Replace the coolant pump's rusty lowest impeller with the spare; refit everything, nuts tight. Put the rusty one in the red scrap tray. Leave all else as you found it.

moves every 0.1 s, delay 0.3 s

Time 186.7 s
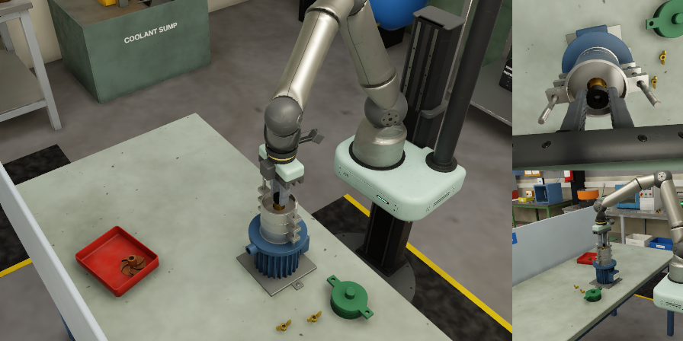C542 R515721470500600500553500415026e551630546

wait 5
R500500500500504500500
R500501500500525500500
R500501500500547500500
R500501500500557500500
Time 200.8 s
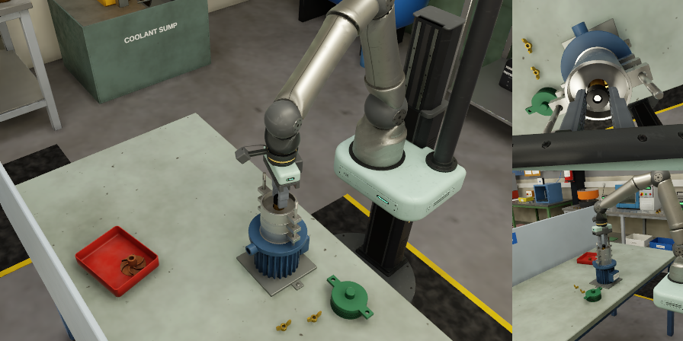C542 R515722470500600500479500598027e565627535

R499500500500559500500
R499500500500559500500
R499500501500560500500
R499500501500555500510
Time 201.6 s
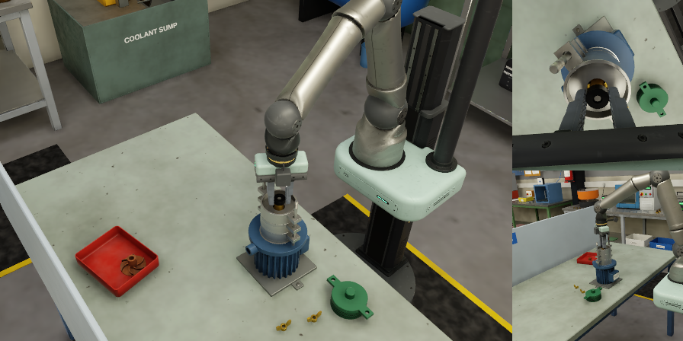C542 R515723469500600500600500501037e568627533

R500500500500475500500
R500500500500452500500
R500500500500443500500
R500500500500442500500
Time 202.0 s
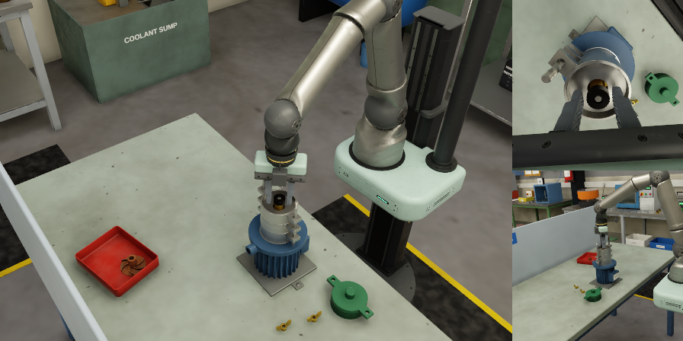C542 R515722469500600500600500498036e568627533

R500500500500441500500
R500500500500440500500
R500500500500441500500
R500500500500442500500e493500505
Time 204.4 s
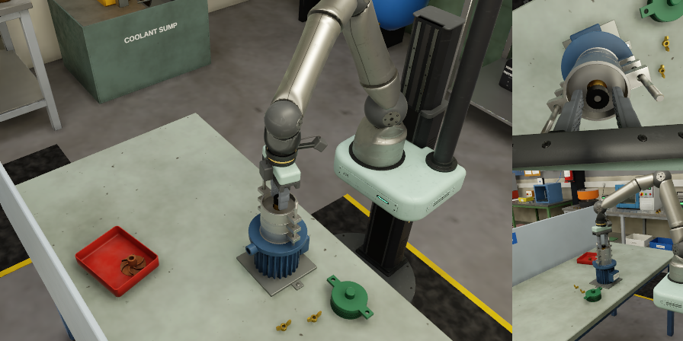C542 R515722469500600500543500410036e552630544

R500500500500500500464
hold
hold
hold
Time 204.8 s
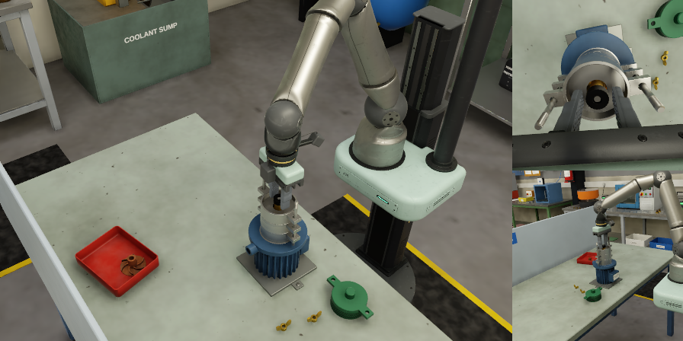C542 R515722469500600500553500415035e552630545

R500500500499513500500
R500500500499536500500
R500500500500552500500
R500500500500557500500
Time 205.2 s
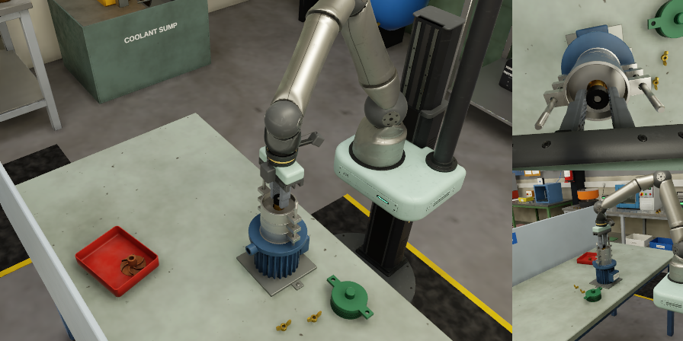C542 R515722470500600500546500411027e552630545

R500500500500557500500
R500500500500557500500
R500500500500557500500
R500500500500557500500
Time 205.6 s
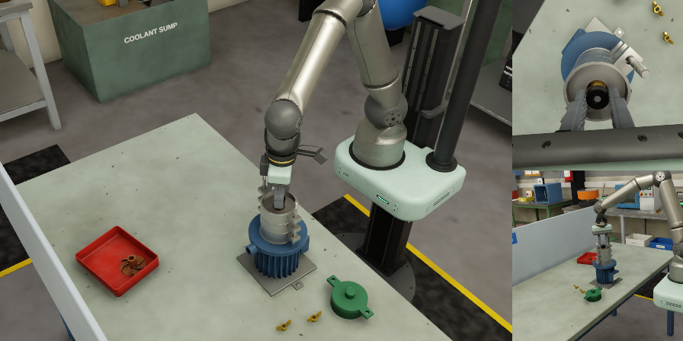C542 R515723470500600500467500406027e557628541

R500500500500557500500
R500500500500557500500e504499498
R500500500500557500500
R500500500500557500500
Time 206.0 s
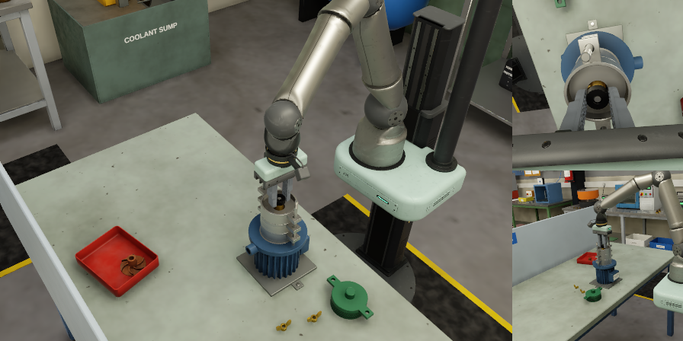C542 R515723470500600500411500455027e560628539

R500500500500551500500
R500500500500540500500
R500500500500533500500
R500500500500531500500
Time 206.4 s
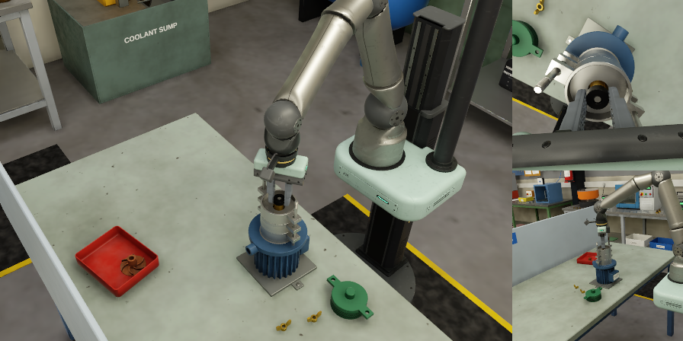C542 R515723470500600500407500537027e562627538

R500500500500530500500
R500500500500530500500
R500500500500530500500
R500500500500530500500
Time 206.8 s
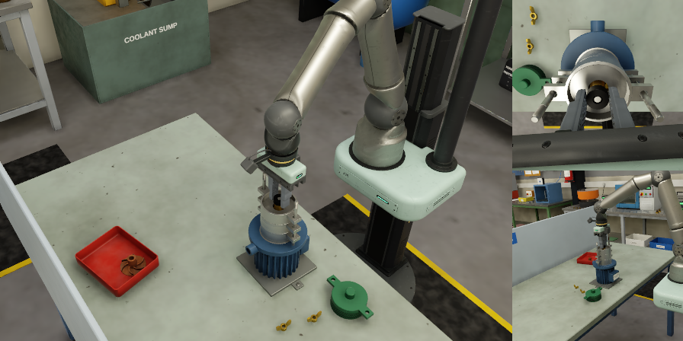C542 R515723470500600500437500578027e563627537

R500500500500530500500
R500500500500531500500
R500500500500500500500
hold
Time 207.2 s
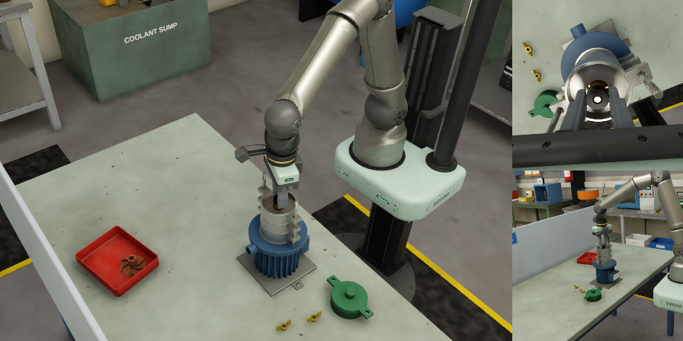C542 R515723470500600500483500599027e565627536

hold
hold
hold
R500500500500503500500
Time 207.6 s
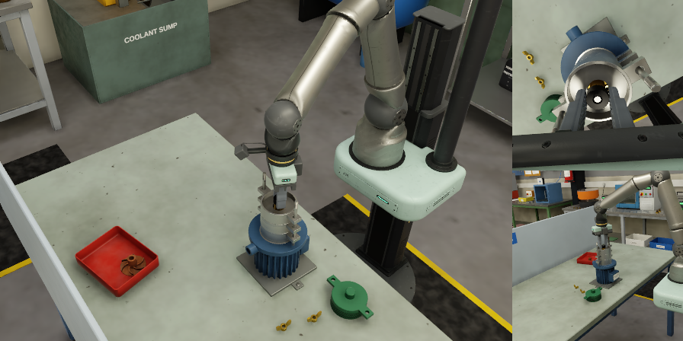C542 R515723470500600500483500599027e565627535

R500500500500522500500
R500500500500542500500
R500500500500551500500
R500500500500553500500
R500500500500554500500
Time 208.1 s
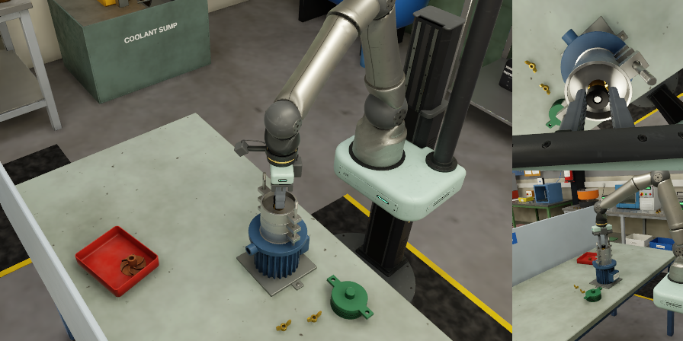C542 R515723470500600500506500600026e565627535

R500500500500551500500
R500500500500533500500
hold
hold
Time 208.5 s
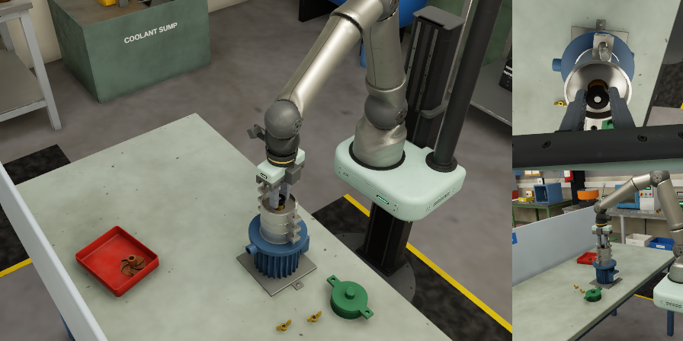C542 R515723469500600500574500567027e567627534

hold
R500500501500502500518
hold
hold
hold
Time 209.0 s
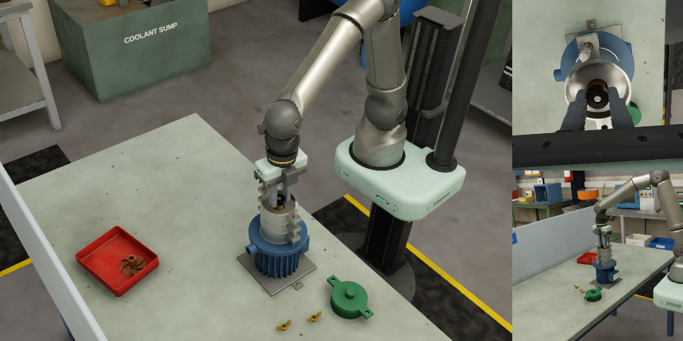C542 R515723469500600500585500553026e568627533

R500496499500499500500
R500489499500497500500
R502480499500492500500
R505471497500484500500
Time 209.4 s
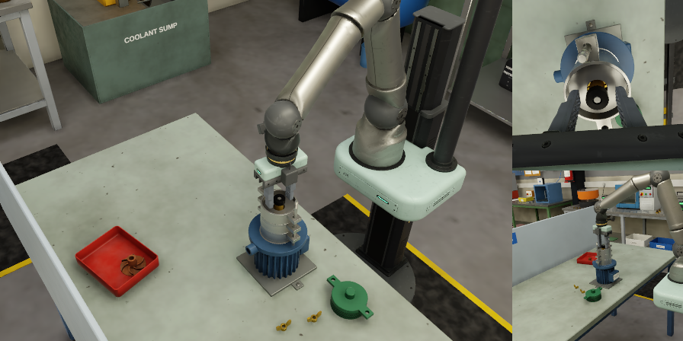C542 R515723470500600500586500552044e568627533

R511468492500477500500
R519471486500473500500
R529479479500469500500
R538490473500466500500
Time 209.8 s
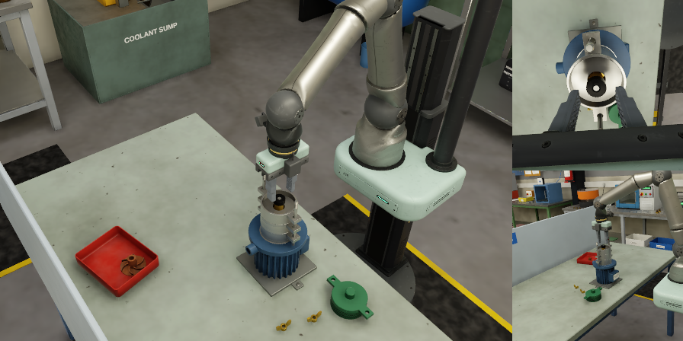C542 R517712468500600500575500566044e571625536

R543503468500465500500
R546517467501464500500
R544528468500464500500
R541537470500465500500
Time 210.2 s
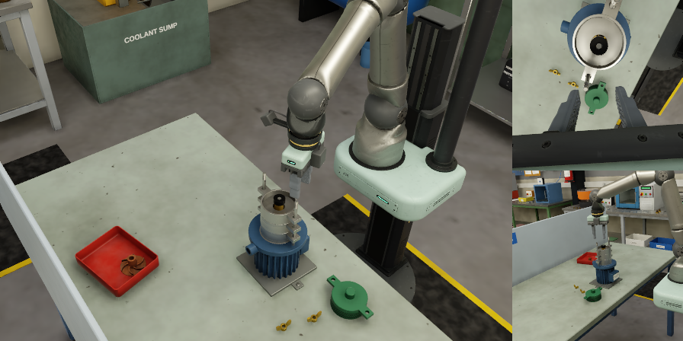C542 R531705458500600500536500593044e574625535

R535545475500467500500
R529551479500469500500e485513474
R521552485499472499500
R512551491499475499500
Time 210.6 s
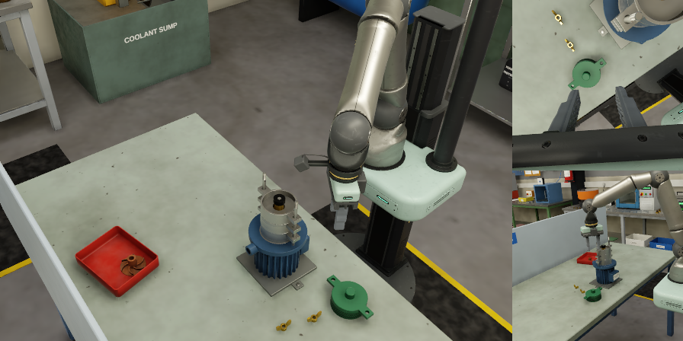C542 R549719445500600500482499598044e571628525

R507547495500482500500
R503542498500490500500
R501535500
R499528501
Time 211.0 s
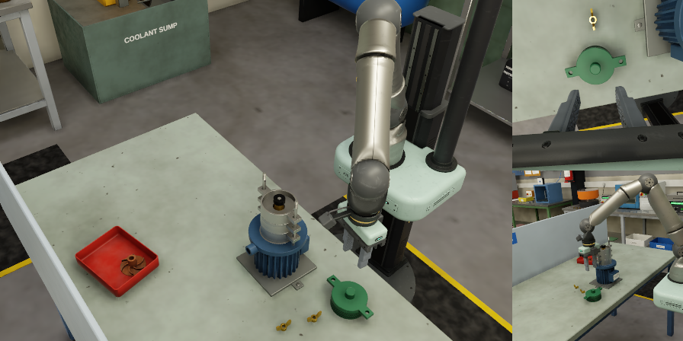C542 R557741439500600500444500583044e564635514

R500521500
R500514500500500500500
R500507500
R499503500
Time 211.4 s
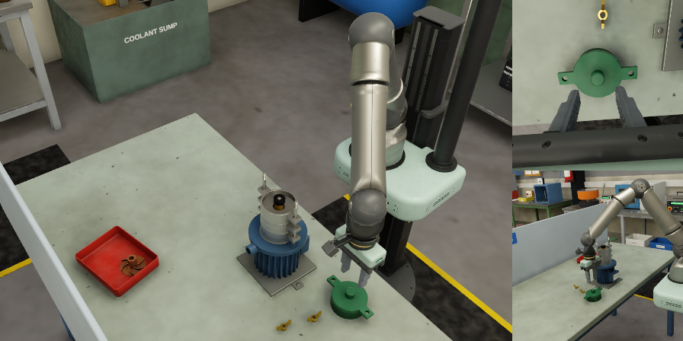C542 R558756439500600500440500580044e562640508

hold
R500500500
hold
R500504500
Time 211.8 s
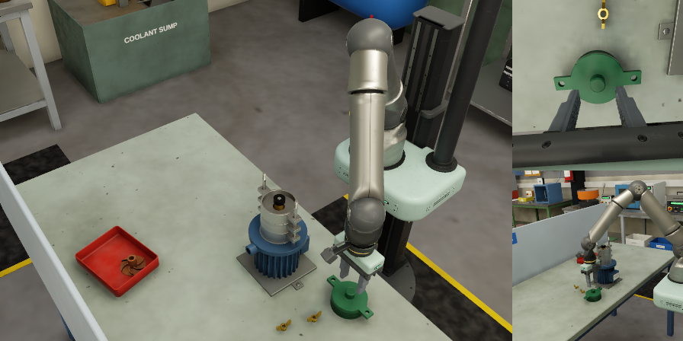C542 R558759439500600500440500580044e561640507

R500511500
R500517500
R500521500
R500520500
R500514499
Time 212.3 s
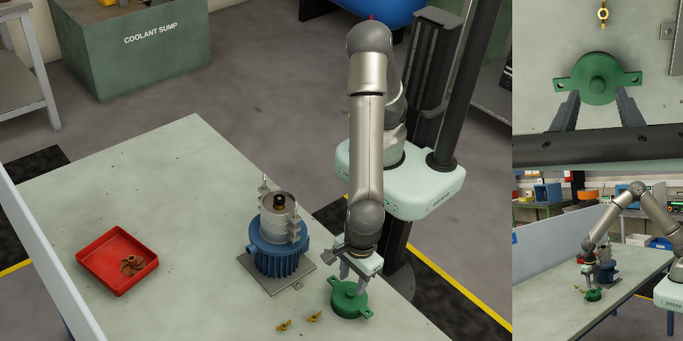C542 R558762439500600500440500580044e560642505

R500508500
hold
R500500500500500500460
R500500500500500500460
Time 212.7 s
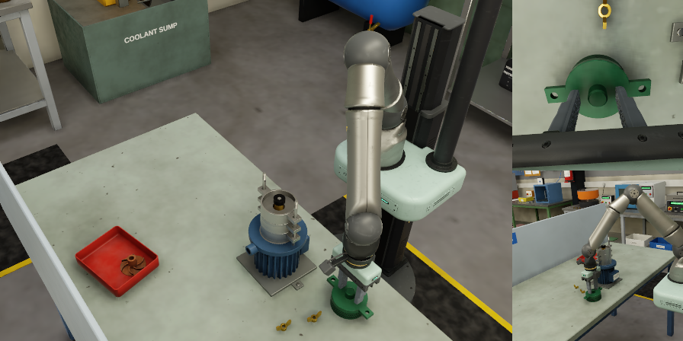C542 R558770439500600500440500580044e559645501

R500500500500500500460
R500500500500500500490
R500496500500500500490
R500490500500500500490
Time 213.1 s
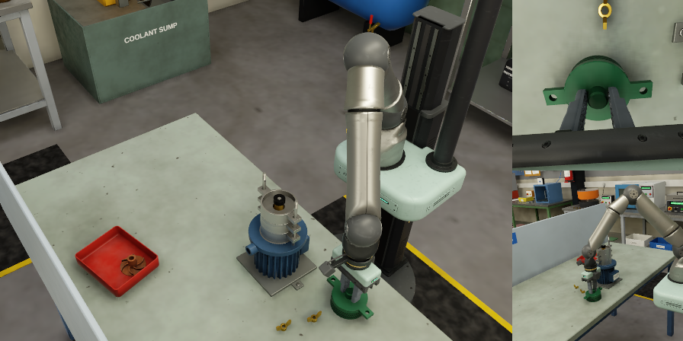C542 R558770439500600500440500580023e559645501

R500480500
R500469500
R500459500
R500451500
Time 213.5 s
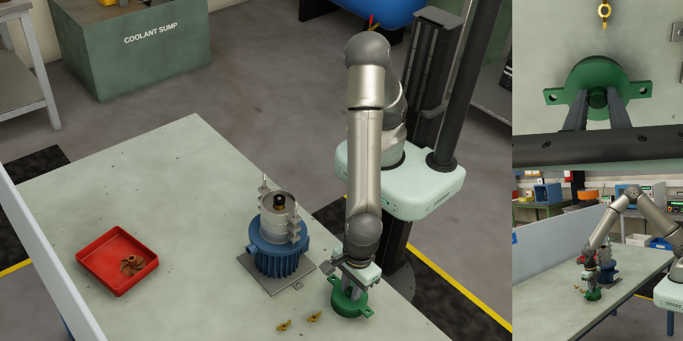C542 R558767439500600500440500580023e560643503

R498444502
R496439503
R492438505e509483529
R488439508e509486528
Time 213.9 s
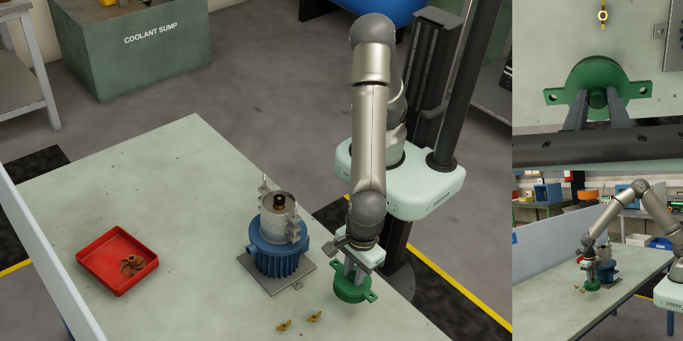C542 R558751439500600500440500580023e563637511

R483441512500500500500e511488527
R480443515e510489525
R474448519
R469455522
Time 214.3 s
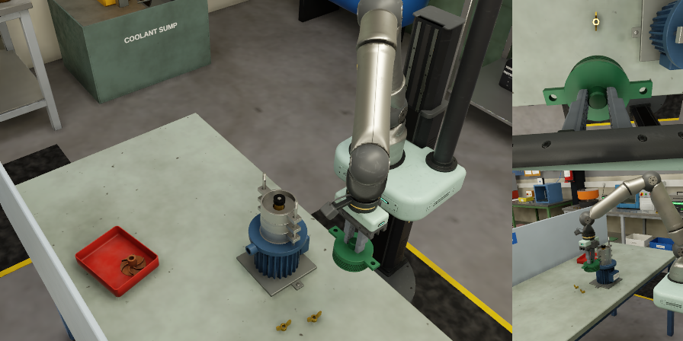C542 R554724441500600500440500580023e568630523

R464464525
R459473529
R458484530
R459495529
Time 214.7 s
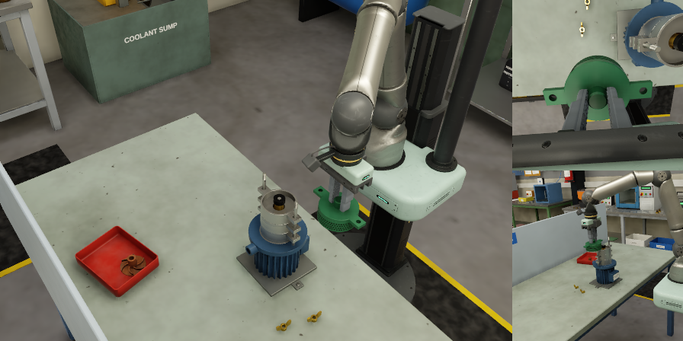C542 R541699451500600500439500580023e572625535

R464506526
R471515521
R479520515
R487521509
